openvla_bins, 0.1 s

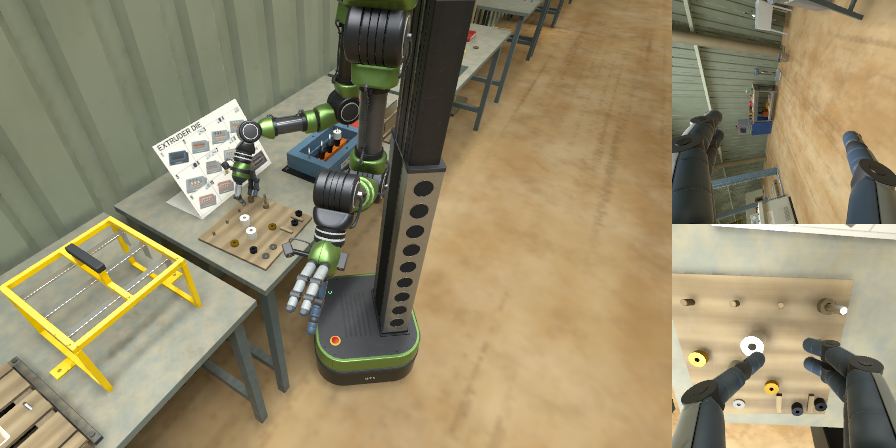R -313 -95 1413, 0 72 69, 37 -64 67, 41, tips 0 -30 145, 12 29 147, -12 29 147. L -53 165 702, -27 86 -43, 9 46 88, 126, tips 0 75 145, 12 -74 147, -12 -74 147. Base. Camera 1846, 1 -73 -68

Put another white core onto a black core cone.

126 137 127 128 123 122 84 128 128 128 128 128 128 128 128 128 128 128 128 128 128 128 255 128 128 128 128 128 128 128 128 128 128 128 128
